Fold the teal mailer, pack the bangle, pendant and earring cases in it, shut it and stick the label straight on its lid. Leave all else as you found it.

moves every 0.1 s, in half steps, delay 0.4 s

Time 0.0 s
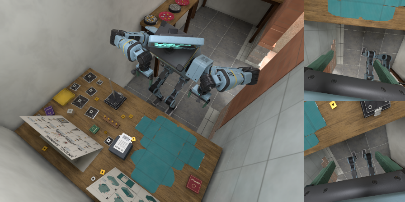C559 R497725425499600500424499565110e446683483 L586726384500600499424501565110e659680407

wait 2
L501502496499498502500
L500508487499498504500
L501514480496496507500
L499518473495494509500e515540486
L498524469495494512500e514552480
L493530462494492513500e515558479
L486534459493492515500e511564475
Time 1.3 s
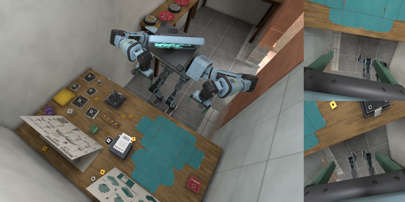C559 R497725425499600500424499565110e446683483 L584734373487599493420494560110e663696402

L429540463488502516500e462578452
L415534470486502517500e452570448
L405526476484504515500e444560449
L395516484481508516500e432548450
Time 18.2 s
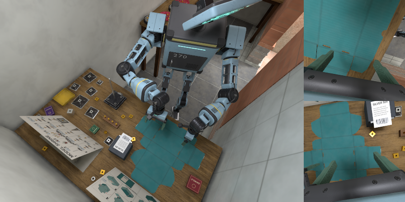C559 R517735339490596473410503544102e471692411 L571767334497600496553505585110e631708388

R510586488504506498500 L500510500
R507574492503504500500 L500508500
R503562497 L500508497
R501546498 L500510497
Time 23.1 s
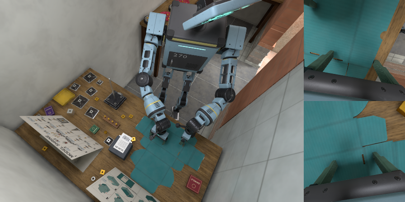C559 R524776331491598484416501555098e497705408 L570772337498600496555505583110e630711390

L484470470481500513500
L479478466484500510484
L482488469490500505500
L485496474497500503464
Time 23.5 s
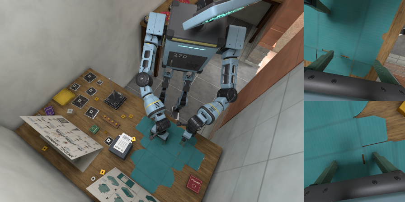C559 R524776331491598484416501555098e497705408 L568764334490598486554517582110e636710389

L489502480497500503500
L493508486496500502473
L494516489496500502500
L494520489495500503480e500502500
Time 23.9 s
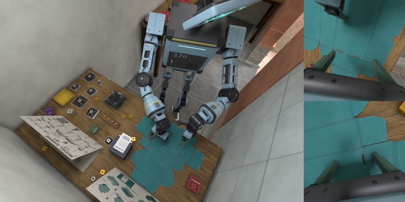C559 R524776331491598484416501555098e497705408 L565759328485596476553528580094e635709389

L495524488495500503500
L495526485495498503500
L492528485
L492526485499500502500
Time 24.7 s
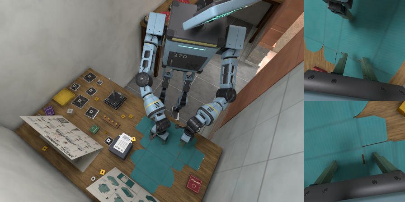C559 R524776331491598484416501555098e497705408 L561766322481594470551535578039e630710389

L500528497
L498520496
L500516497
R499526504
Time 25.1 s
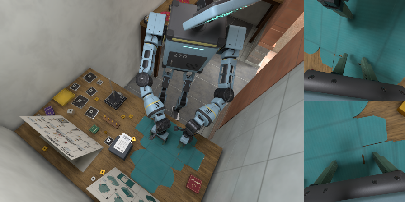C559 R524776331491598484416501555098e497705408 L560773322481593470551536578039e628712391

hold
R499528504 L500512497
L498500499
R499526504 L500482500
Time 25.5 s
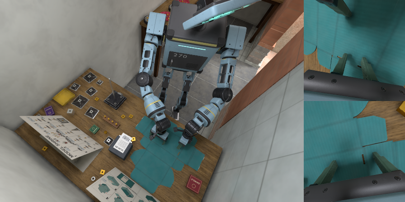C559 R524776331491598484416501555098e497705408 L560774322481594470551535578038e627712391

L503464503
L505450504
L511456515504500498500
R499524504 L516466527508500497500
L524478534510500495500
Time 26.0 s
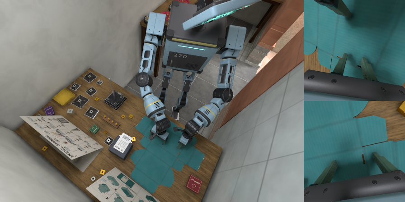C559 R524776331491598484416501555098e496705408 L560771322481593470551535578039e629712390

R499526504 L526490538511500494492
L524506539516502490500
L523518535520502489480
L516520524518500489500
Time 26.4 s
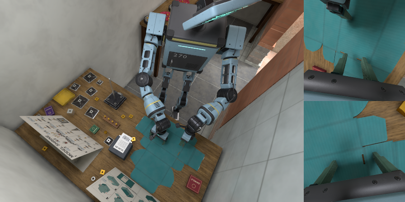C559 R524776331491598484416501555098e496705408 L564762327482595473551532579039e636711390

L510518516513500490483
L505514507
L501512498503500500500
hold
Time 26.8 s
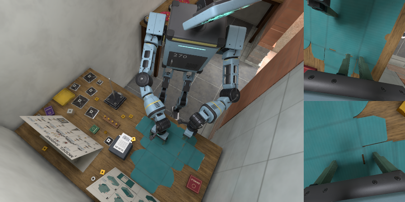C559 R524776331491598484416501555098e497705408 L569763334488598482554521582017e638711390

hold
hold
hold
hold
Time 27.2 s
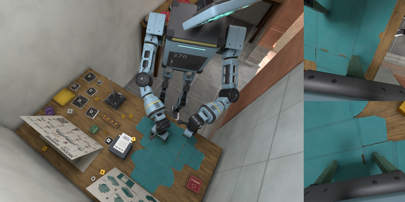C559 R524776331491598484416501555098e497705408 L570765337492599488554514583000e637711390

L500506494
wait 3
L501504498501500498511
L503506500501500498521
L502506501503500500500
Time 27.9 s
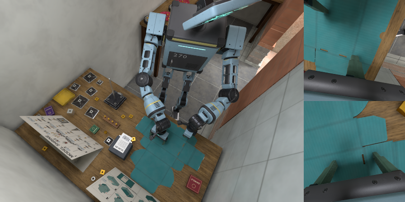C559 R524776331491598484416501555098e497705408 L570766336492599488554514583000e637711390

L503506500503500500523
L503506500503500497500
L503508500503502497523
L502508501504502498500
L504510501504500498527
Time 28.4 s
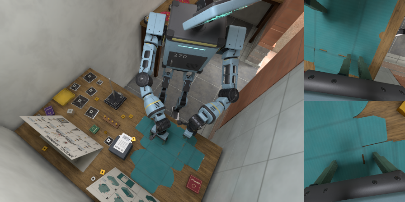C559 R524776331491598484416501555098e497705408 L571766337493599489554513583028e637711390

L506510502504500498500
L506512502504502498527
L506514502504502498500
L503516503504500495517
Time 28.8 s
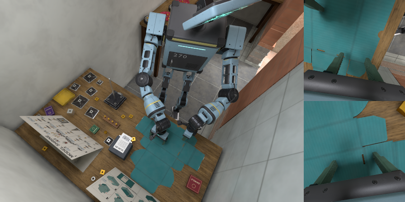C559 R524776331491598484416501555098e497705408 L571767337494599491555510583058e636711390

L503526503503500497500
L503532500
L501532498
L497522495
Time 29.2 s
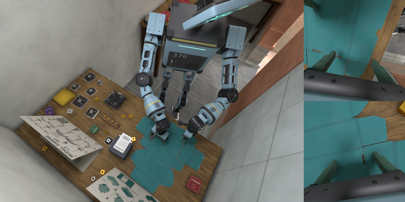C559 R524776331491598484416501555098e497705408 L573770339496600494556507583107e635712390

L497516492501500498500
L496510489
L495508488
L493506486
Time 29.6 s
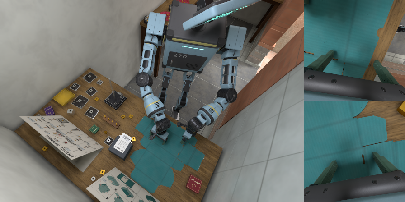C559 R524776331491598484416501555098e497705408 L573776339497600495556506583110e634714391

R499528504 L493506486
L493506486
L495506488
hold
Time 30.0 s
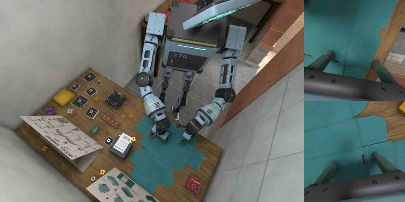C559 R524776331491598484416501555098e497705408 L572777338499600497556503583110e631713391

hold
L494504489495500506500
L493504486492500506500
L492502485492500506500
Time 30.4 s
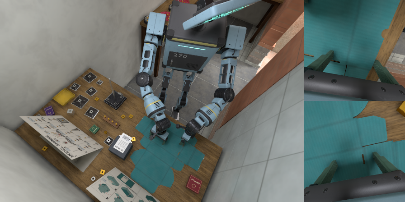C559 R524776331491598484416501555098e497705408 L572777337499600497556503583110e630712391

L490500481491500508500
L490498481
L489494482492502506500
L487488484
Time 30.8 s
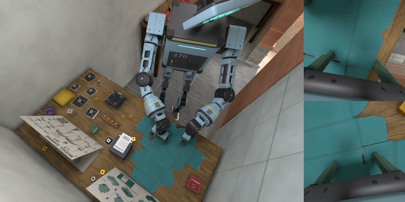C559 R524776331491598484416501555098e497705408 L572776337498600496556504583110e631712391

L488484487
R499528507 L486480488496498505500
L485478487
L485480487
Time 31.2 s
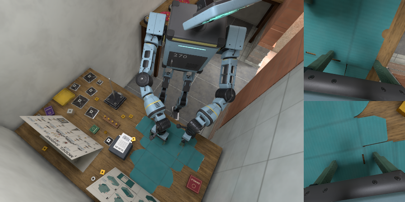C559 R524776331491598484417501555099e497705408 L572775336496600493557508582110e632712391

L484482488
L485488490
hold
hold
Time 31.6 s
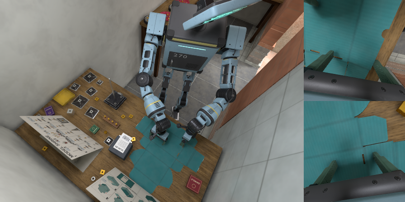C559 R524776331491598484417502555099e497705408 L571772335496600493557508582110e632711390

L485494487496500505500
L485490484495500506500
L483484480493500508500
L490484484495500506500
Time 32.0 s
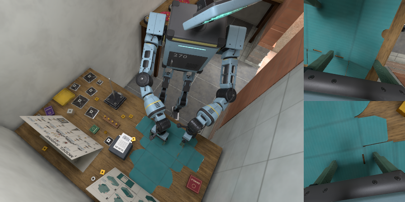C559 R524776331491598484417501555099e497705408 L571771335496600493557508582110e632711390

L493478484492500506500
L490472481488500508500
L484470476485500511500
L481472470484500513488e514492496
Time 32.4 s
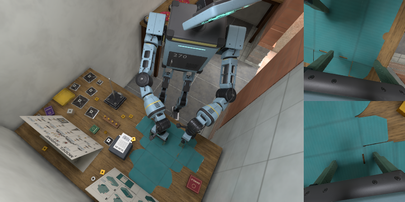C559 R524776331491598484417501555099e497705408 L568767332492599490558513581110e631709389

L481480470488500508500
L484490473495500503472
L486500480
L492508485497500503472
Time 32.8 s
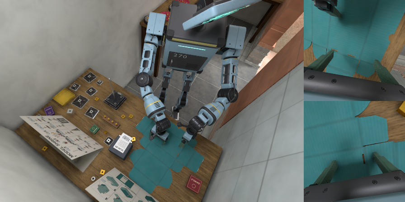C559 R524776331491598484417501555099e497705408 L565761327485597479556526579104e634708388

L493512486495500503500
L495518488495500503477
L492524491495500503500
L492528488495500503500
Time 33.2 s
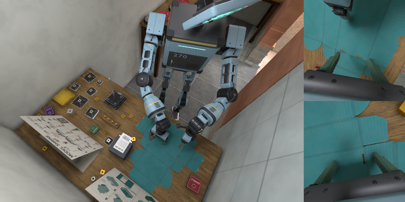C559 R524776331491598484417501555099e497705408 L562760323482595476556530578062e631707387

L492526485
L492526485499500502500
L494528489
L497532495
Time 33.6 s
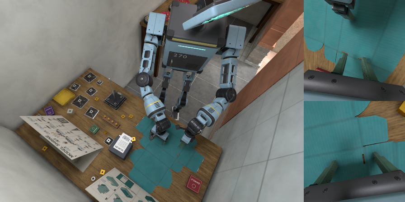C559 R524776331491598484417501555099e497705408 L561764321480594472555534576039e630708388

L498534496
L500532497
L500528497
L501522496
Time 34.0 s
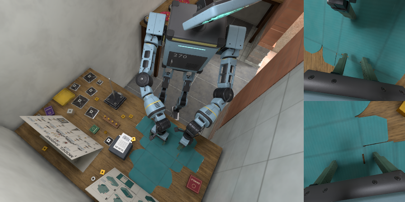C559 R524776331491598484417501555099e497705408 L560770319479594471555535576039e625709389

L501518496
hold
hold
L501514496
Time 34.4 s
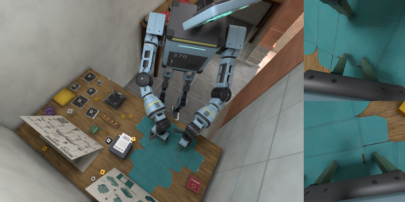C559 R524776331491598483417501555099e497705408 L559774319479594472555535576039e623710390

L501500498
L503484500
L503464503
L505450504
R499526507 L511456515501500498500
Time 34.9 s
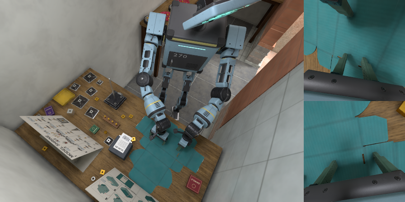C559 R524776331491598483417501555099e497705408 L559774319480594472555535576039e623710390

L518468526505500497500
L524480534510500495500
L527490536511500494491
L526504538516500490500
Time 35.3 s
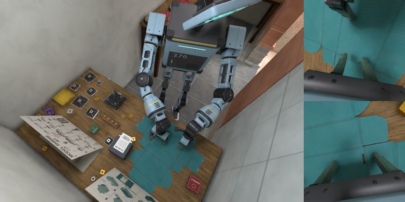C559 R524776331491598484417501555099e497705408 L561766320480594471555535576039e630709389

L524516534522500487478
L519520524519502487500
L513518516512502492484
L505514507507500495500
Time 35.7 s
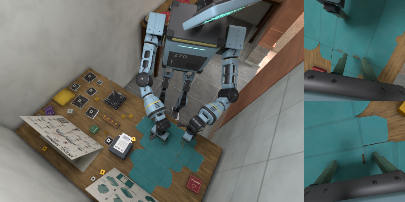C559 R524776331491598484417501555099e497705408 L566762328484596477556528578031e636710389

L500512500
hold
hold
L501504498
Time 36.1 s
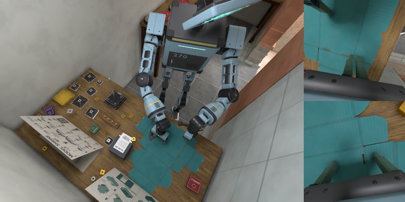C559 R524776331491598484417501555099e497705408 L570765333491599488558515580000e635710389

hold
hold
hold
R499504510 L504502495503486500510
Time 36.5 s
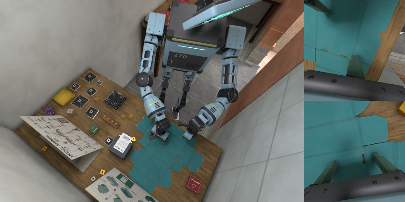C559 R524776331491598484417501555099e497705408 L570766333492599489558514581000e635710389

R504484517504498501500 L510504495506470502524
R511466539504500495500 L512502495509456502500
R521454568505502491500 L517502496509448502522
R524474597508502488500e428516535 L517506499510444501500
R531498614509504484500e431526546 L520508496511440502517
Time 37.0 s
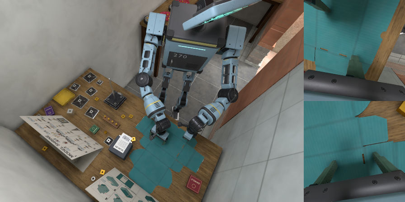C559 R524776332491598485416501555099e494705408 L571766333493599490551513585011e635710389

R529518614510504485500e444536550 L518508494511438502500
R528526603509504487500e460536547 L520508496511438502517e500500500
R519534569506502490500 L520506496513438503500
R509540529 L521502494513438503517
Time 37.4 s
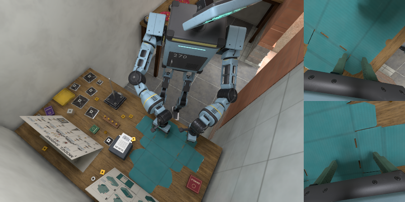C559 R528768345497599488417504556099e483707413 L574766332494600493519508598040e634711390

R505536507 L520508496511438502500
R502522501 L520508496511438502514
R501516498 L517514496511442502500
R501516498 L515524495509448502500
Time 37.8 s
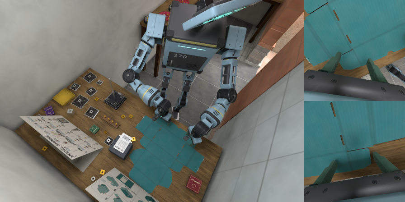C559 R534774366507599492419510558099e474715424 L578767330494600499465498594078e633711390

L510532495506464502500
L504536498503486500500
L500530500
L497520500
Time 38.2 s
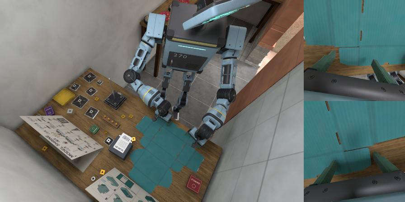C559 R534776367505600494419508558099e475716423 L582769330491600504428491568099e633713391

L497510500
R505514497 L496508502
R507514495 L492508503
R508514494 L490506505
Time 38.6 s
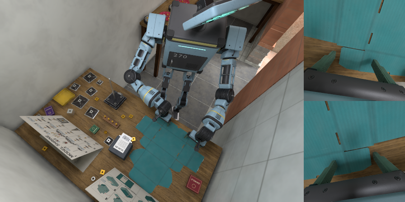C559 R534776367505600495419507558099e475715423 L583776330491599505420490560099e631714392

R511512494 L489506506
R512512492 L490506505
R513512490 L490506505
R515512489 L489506506
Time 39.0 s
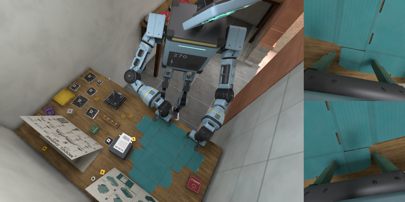C559 R534776367504600495419506558100e476715422 L583776330492600504420491559100e631714392

R516510487
hold
L496506502
hold
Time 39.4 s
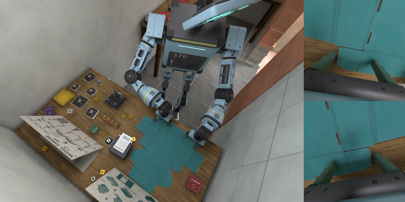C559 R535777367503600496419505559101e477715422 L582776331492600504420491560100e631714392

hold
R511510494 L496504502
R510508498494502492500 L496502505
R510506498
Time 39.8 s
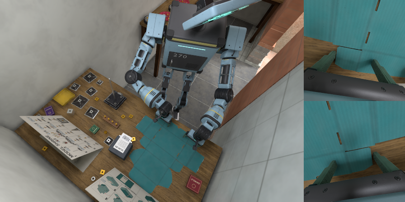C559 R535777366503600496419505559100e477715421 L581776331492600504420491560100e631714392

hold
hold
L500502500
hold
R510504498 L499500502
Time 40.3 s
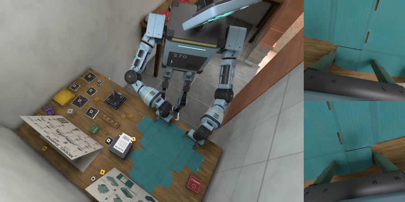C559 R535776366504600495419506559100e477716422 L581776331491600504420490560099e631715392

R510502498
R510500498 L501498498
R510500501 L503496503502498501500
R509500508 L505498512
R511500512497498497500 L506502518
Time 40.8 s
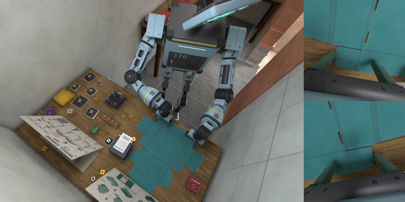C559 R535776366505600495419507559099e476716422 L581776332491599505421490560099e631715392

R508502509 L502502513500500500500
L500500506
R503502500
hold
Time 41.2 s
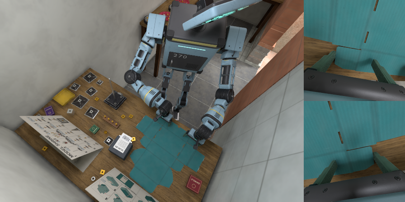C559 R537776367506600494419508558099e476716423 L582775333491599505420490559100e634716393

R505500504 L500502506
R510498513 L506502518502498501500
R515496523500498497500 L511500530
R519496530 L514500539500498500500
R519498533500498500500 L516500543500498500500
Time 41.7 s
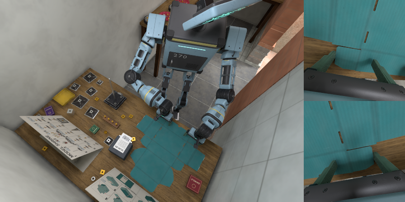C559 R537776368506600493419509558099e476716423 L583775334491599504420490559100e635717394

R520498535500496500500 L516502546502498501500
R521498537e495504506 L516502546e541518522
R520500538498498499500 L515500547502498501500
R521500539 L515500550502498501500
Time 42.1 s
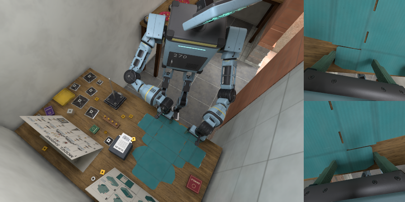C559 R540776374506600494418509557099e475718425 L586775340491600504419491557100e643722398

R520500541500498497500 L514500549
R520498538 L512502547503498503500
R518498537498498499500 L511502546
R518498537 L509500545
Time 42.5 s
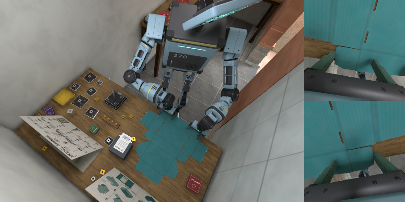C559 R543776382506600494417508555100e474720427 L590775349491600503418491556100e652726404

R517498533 L507500541
R515498529 L506502536
R513498525 L504502532
R511498518 L502502525
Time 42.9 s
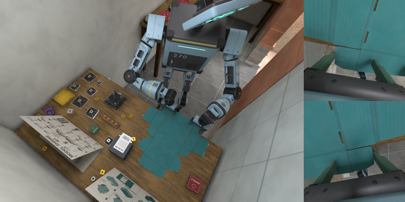C559 R547776391506600494416508554100e474722430 L594775359491599504417490555100e658729410

R508500509 L498502514
R503500503e497496497 L498502506
R496500502 L504502498
R490494505 L511496494
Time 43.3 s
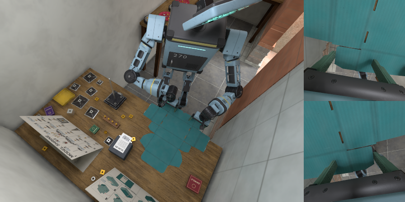C559 R549776397506600494416508554100e474724432 L597775365491599503417490554100e662730413

R485480511 L515476489
R483464501 L512458495496500502481
R485446471499500504500 L507454516485502511500
R490442438498500509500 L500464537476502519460
